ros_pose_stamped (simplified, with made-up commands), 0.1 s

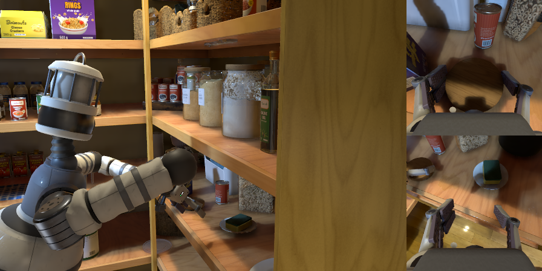R 447 67 891, 62 25 -75, 37 -93 0, 82. L 548 343 812, 82 17 -55, 20 -98 0, 106. Camera 38 -1094 1386, 36 92 -19, 93 -36 -1
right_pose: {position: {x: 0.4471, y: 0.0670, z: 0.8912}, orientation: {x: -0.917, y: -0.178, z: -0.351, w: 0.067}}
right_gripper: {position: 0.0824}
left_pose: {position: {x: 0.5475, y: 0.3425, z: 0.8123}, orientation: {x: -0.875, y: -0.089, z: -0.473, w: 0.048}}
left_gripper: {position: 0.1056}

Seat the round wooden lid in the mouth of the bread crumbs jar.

right_pose: {position: {x: 0.4470, y: 0.0668, z: 0.8912}, orientation: {x: -0.917, y: -0.178, z: -0.351, w: 0.067}}
left_pose: {position: {x: 0.5333, y: 0.3363, z: 0.8123}, orientation: {x: -0.877, y: -0.070, z: -0.474, w: 0.038}}
left_gripper: {position: 0.1197}
